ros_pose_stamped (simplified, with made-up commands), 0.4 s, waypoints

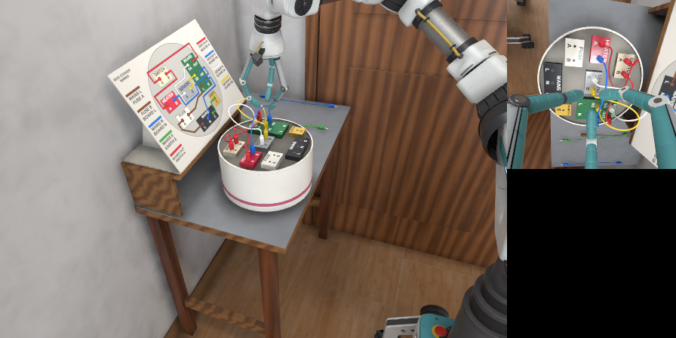R 640 -159 1051, 11 -11 -99, 87 -46 15, 25, tips 0 -19 199, 16 9 199, -16 10 199. Base. Camera 339 714 1553, 29 -73 -61, -94 -32 -7
pose: {position: {x: 0.6404, y: -0.1591, z: 1.0509}, orientation: {x: 0.855, y: 0.512, z: 0.019, w: 0.075}}
gripper: {position: 0.0252}
thumb: {thumb_x: 0.0000, thumb_y: -0.0192, thumb_z: 0.1992}
index: {index_x: 0.0164, index_y: 0.0093, index_z: 0.1991}
middle: {middle_x: -0.0164, middle_y: 0.0096, middle_z: 0.1993}
base: {forward: 0.0000, left: 0.0000, turn_left: 0.000}

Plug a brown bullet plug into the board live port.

pose: {position: {x: 0.6116, y: -0.3202, z: 1.0353}, orientation: {x: 0.781, y: 0.616, z: -0.095, w: -0.020}}
gripper: {position: 0.0251}
thumb: {thumb_x: 0.0000, thumb_y: -0.0195, thumb_z: 0.1994}
index: {index_x: 0.0163, index_y: 0.0093, index_z: 0.1992}
middle: {middle_x: -0.0171, middle_y: 0.0092, middle_z: 0.1993}
base: {forward: -0.0001, left: -0.0003, turn_left: 0.000}
